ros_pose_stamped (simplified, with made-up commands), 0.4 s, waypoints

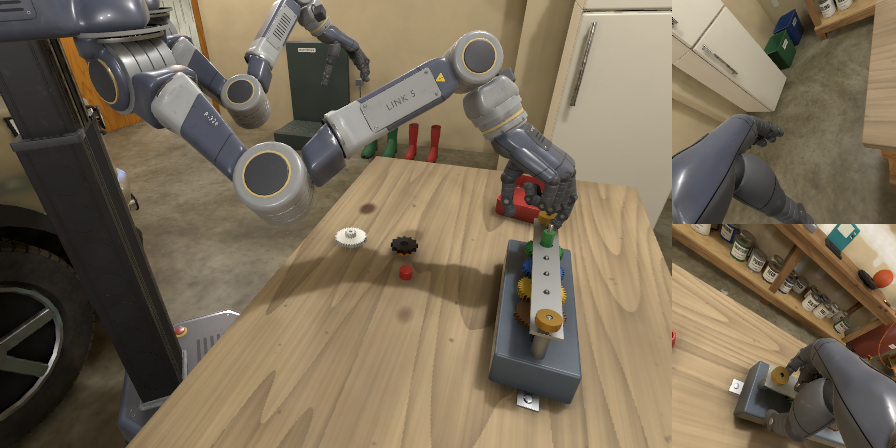R 598 -520 113, 1 -1 -100, 62 -78 1, 30, tips 15 17 124, 13 81 125, 7 44 74, -10 41 66, -22 39 60. L 542 133 186, 0 0 -100, -100 0 0, 96, tips 15 12 123, 21 -106 124, 4 -106 125, -13 -107 122, -28 -104 102. Base. Camera 175 -912 429, 25 81 -53, 95 -32 -5
right_pose: {position: {x: 0.5985, y: -0.5198, z: 0.1130}, orientation: {x: 0.944, y: 0.331, z: 0.001, w: 0.007}}
right_gripper: {position: 0.0305}
right_thumb: {thumb_x: 0.0153, thumb_y: 0.0171, thumb_z: 0.1241}
right_index: {index_x: 0.0134, index_y: 0.0813, index_z: 0.1253}
right_middle: {middle_x: 0.0066, middle_y: 0.0439, middle_z: 0.0741}
right_ring: {ring_x: -0.0100, ring_y: 0.0405, ring_z: 0.0658}
right_little: {little_x: -0.0215, little_y: 0.0390, little_z: 0.0595}
left_pose: {position: {x: 0.5418, y: 0.1326, z: 0.1861}, orientation: {x: 0.707, y: -0.707, z: -0.002, w: 0.000}}
left_gripper: {position: 0.0960}
left_thumb: {thumb_x: 0.0151, thumb_y: 0.0120, thumb_z: 0.1231}
left_index: {index_x: 0.0211, index_y: -0.1057, index_z: 0.1242}
left_middle: {middle_x: 0.0040, middle_y: -0.1062, middle_z: 0.1253}
left_ring: {ring_x: -0.0125, ring_y: -0.1069, ring_z: 0.1215}
left_little: {little_x: -0.0281, little_y: -0.1044, little_z: 0.1022}
base: {forward: 0.0000, left: 0.0000, turn_left: 0.000}

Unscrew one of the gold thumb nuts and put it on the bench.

right_pose: {position: {x: 0.6065, y: -0.4927, z: 0.1145}, orientation: {x: 0.943, y: 0.334, z: 0.003, w: 0.007}}
right_gripper: {position: 0.0268}
right_thumb: {thumb_x: 0.0144, thumb_y: 0.0178, thumb_z: 0.1241}
right_index: {index_x: 0.0161, index_y: 0.0733, index_z: 0.1247}
right_middle: {middle_x: 0.0066, middle_y: 0.0435, middle_z: 0.0734}
right_little: {little_x: -0.0213, little_y: 0.0389, little_z: 0.0596}
left_pose: {position: {x: 0.5421, y: 0.1336, z: 0.1861}, orientation: {x: 0.707, y: -0.707, z: -0.001, w: 0.000}}
base: {forward: 0.0000, left: -0.0001, turn_left: 0.001}
